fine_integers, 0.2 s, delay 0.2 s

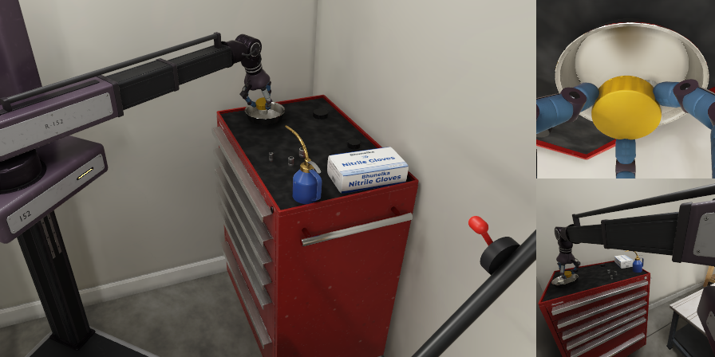R 309 861 82, 6 34 -94, -83 54 14, 49, tips 0 -32 146, 28 16 146, -28 16 146. Camera 1029 -630 852, -35 75 -56, 91 42 0
30909,86069,8176,-13459,25681,4087,4872,0,-3220,14606,2848,1617,14602,-2782,1609,14596

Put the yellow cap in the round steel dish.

30892,86094,5334,-13461,25688,4081,3397,0,-2261,14320,1552,916,14211,-1500,975,14194
